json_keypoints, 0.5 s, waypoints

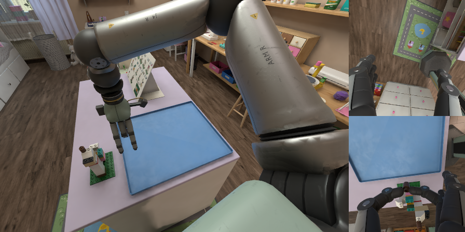R 516 -69 186, 0 0 -100, -98 21 0, 9, tips 0 -15 129, 23 81 144, 0 12 131, -23 78 145. L 421 557 251, 0 0 -100, 0 -100 0, 126, tips 0 76 145, 23 -74 147, 0 -74 147, -23 -74 147. Base. Head -32 43. Camera 125 -42 594, 62 -38 -69, -52 -85 0
{"right": {"points": [515.3, -69.2, 306.0, 529.9, -72.0, 186.0, 501.3, -65.9, 186.0], "thumb": [0.0, -15.1, 129.0], "index": [23.0, 80.9, 144.1], "middle": [0.0, 11.9, 130.5], "ring": [-23.0, 78.0, 145.2]}, "left": {"points": [421.7, 557.2, 370.7, 421.4, 484.1, 250.7, 421.4, 630.2, 250.6], "thumb": [0.0, 75.7, 144.9], "index": [23.0, -74.1, 146.5], "middle": [0.0, -74.1, 146.5], "ring": [-23.0, -74.1, 146.5]}, "base": [0.0, 0.0, 0.000], "head": [-0.550, 0.759]}

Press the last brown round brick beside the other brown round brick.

{"right": {"points": [514.0, 50.6, 326.8, 524.7, 50.2, 206.9, 504.9, 53.2, 206.8], "thumb": [0.0, -8.2, 125.0], "index": [23.0, 79.9, 144.7], "middle": [0.0, 1.9, 125.3], "ring": [-23.0, 77.9, 145.3]}, "left": {"points": [421.3, 557.6, 370.4, 421.2, 484.5, 250.5, 421.2, 630.6, 250.4]}}
